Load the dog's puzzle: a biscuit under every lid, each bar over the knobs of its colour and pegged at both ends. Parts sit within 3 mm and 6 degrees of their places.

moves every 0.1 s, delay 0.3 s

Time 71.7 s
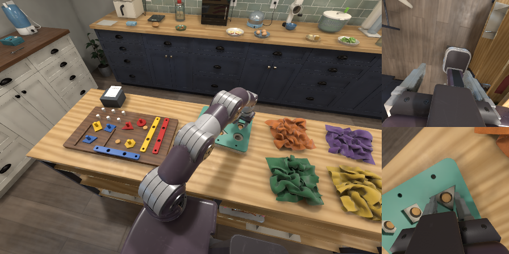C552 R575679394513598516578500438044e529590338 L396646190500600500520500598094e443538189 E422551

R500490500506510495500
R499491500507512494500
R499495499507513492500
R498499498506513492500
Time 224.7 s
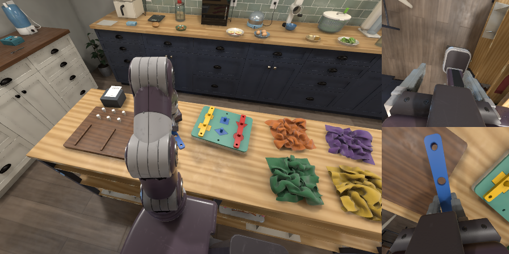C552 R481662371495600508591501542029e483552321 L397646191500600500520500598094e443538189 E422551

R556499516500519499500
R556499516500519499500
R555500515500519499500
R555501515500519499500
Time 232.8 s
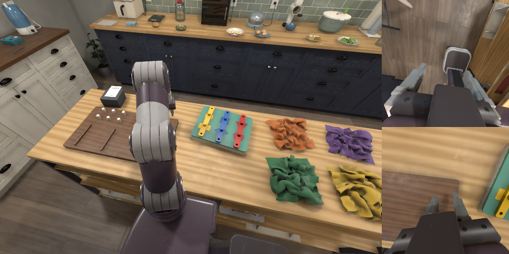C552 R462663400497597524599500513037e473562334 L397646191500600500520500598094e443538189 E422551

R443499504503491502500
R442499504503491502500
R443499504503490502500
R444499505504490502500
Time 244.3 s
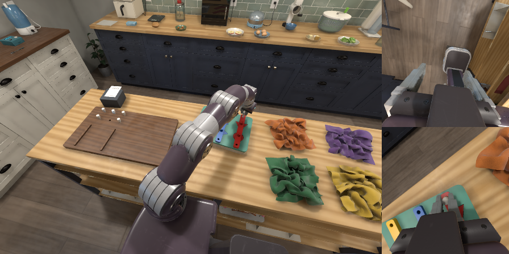C552 R581670409525591534578501438016e527591339 L396646190500600500520500598094e443538189 E422551

R499506499
R499508499
R498505499
R498504499
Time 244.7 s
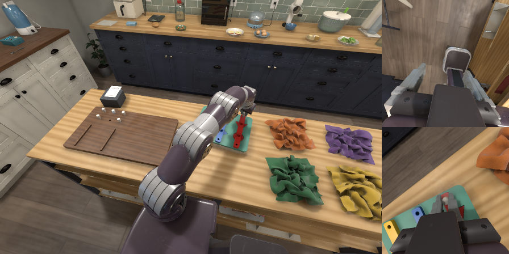C552 R581672410526590534578501438016e527593339 L396646191500600500520500598094e443538189 E422551

R498504499
R498505499
R498504499
hold
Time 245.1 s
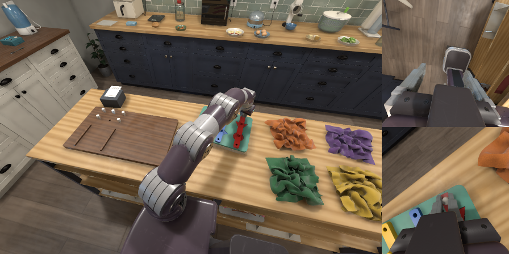C552 R581675410526590534578501438016e528594340 L396646190500600500520500598094e443538189 E422551

hold
R499499499500500500500
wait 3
R499499499500500500520
hold
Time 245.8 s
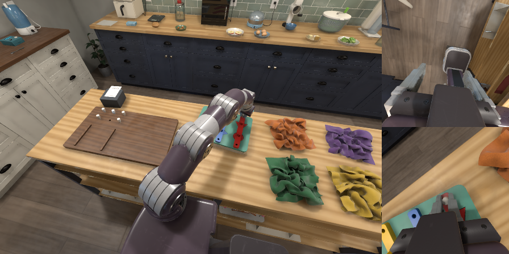C552 R581675409526590534578501438016e528594340 L396646190500600500520500598094e443538189 E422551

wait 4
R499496500
R499492499
R495486499500499500500
R486478499499497501500
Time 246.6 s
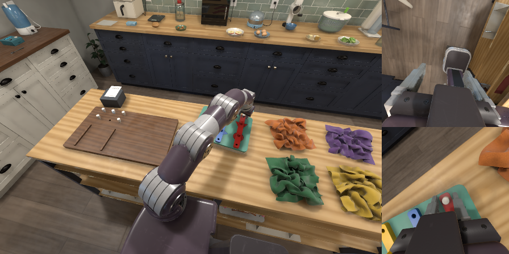C552 R581675409526590534578501438036e528594340 L396646190500600500520500598094e443538189 E422551

R473473500499495501500
R459476501499493501500
R449484501498491501500
R445490501498490501500
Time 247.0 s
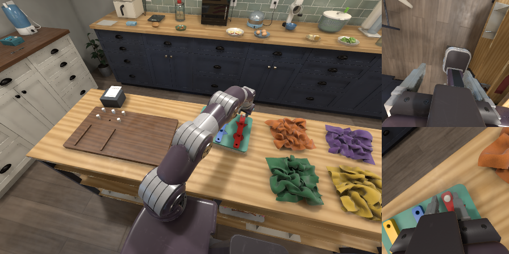C552 R577669409524591534580501440036e524586338 L396646190500600500520500598094e443538189 E422551

R443493501498490501500
R443496501498490501500
R443497501497489502500
R443499501497489502500
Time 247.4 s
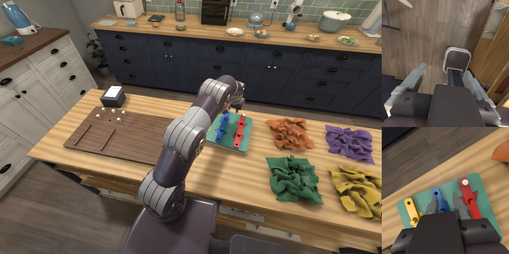C552 R557663410519592535587501451036e514575337 L397646190500600500520500598094e443538189 E422551

R443499501498489501500
R443499500498490501500
R443499500498490501500
R443499501498489501500
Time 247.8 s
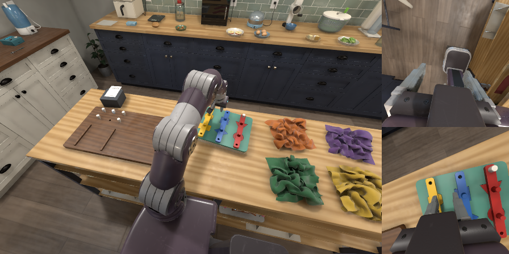C552 R534662410513593534593500464036e504569337 L397646190500600500520500598094e443538189 E422551

R443500501497489501500
R442500500497490501500
R443499501498490501500
R443499500498489501500
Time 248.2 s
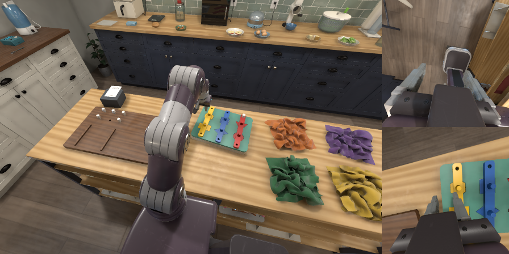C552 R511662411508594533598500478036e493566338 L397646190500600500520500598094e443538189 E422551

R443499500498489501500
R443499500498489501500
R444500501498490501500
R444500500497490501500
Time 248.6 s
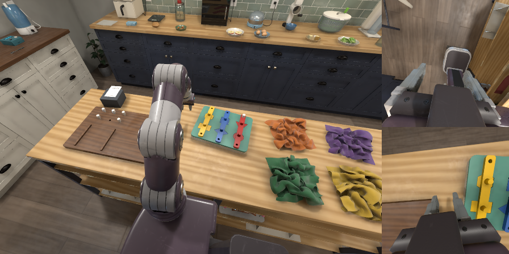C552 R488663411503595531600500492036e483566338 L397646190500600500520500598094e443538189 E422551

R444499500497490501500
R444499500498489500500
R444499500498489500500
R444499500498489500500
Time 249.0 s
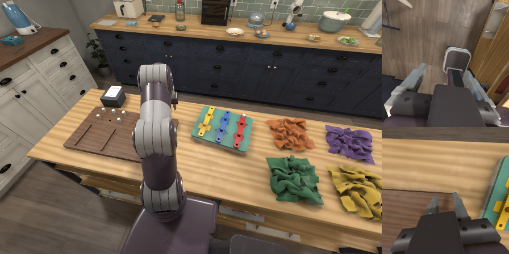C552 R465663411498596527600500507036e472568340 L397646190500600500520500598094e443538189 E422551

R446499500498490500500
R446499500498490500500
R449499500498491500500
R456499500499492501500
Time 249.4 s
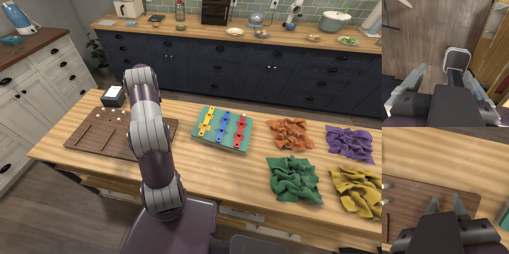C552 R442663411495597523598500522036e461572342 L397646190500600500520500598094e443538189 E422551

R466499499499493501500
R477499499
R488499499500498500500
hold
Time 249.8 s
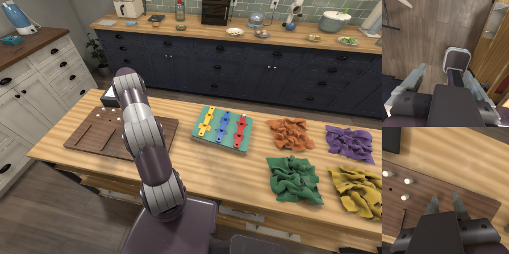C552 R422663412493598520594500534036e452579343 L397646190500600500520500598094e444538189 E422551

R499498499
hold
hold
hold
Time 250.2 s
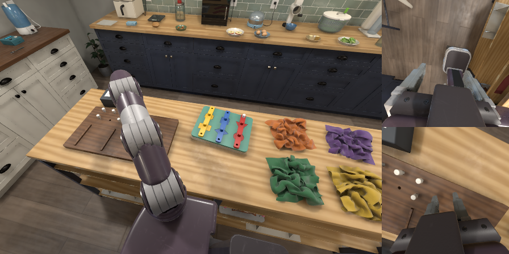C552 R417663412492598519593500537036e450580344 L397646190500600500520500598094e444538189 E422551

hold
R503498499
hold
hold
R501499499
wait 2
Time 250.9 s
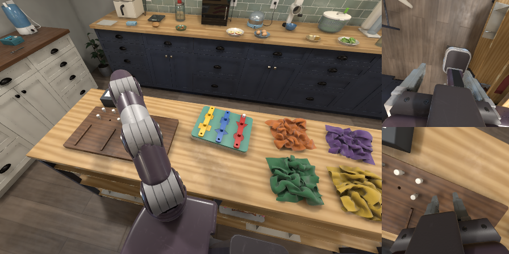C552 R417663412492598519593500537036e451580344 L397646190500600500520500598094e444538189 E422551

B507500500
B521500500
B537500500
B546500500
B547499500
B540499500
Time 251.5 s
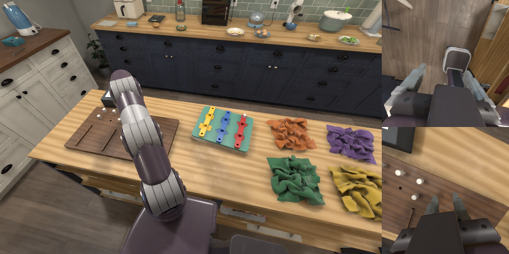C552 R416662412491598520593501537036e445580345 L396645191499600500520500598094e438538190 E422551

B525500500
hold
hold
hold
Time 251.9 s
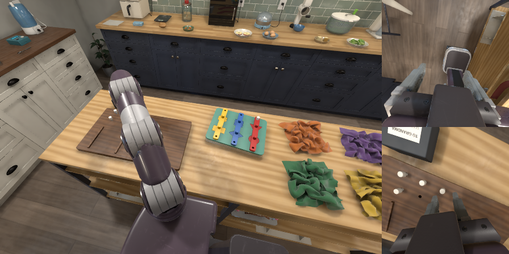C552 R419664411493598519593500537036e453580343 L398646190501600500520500598094e446538188 E422551

hold
hold
hold
hold
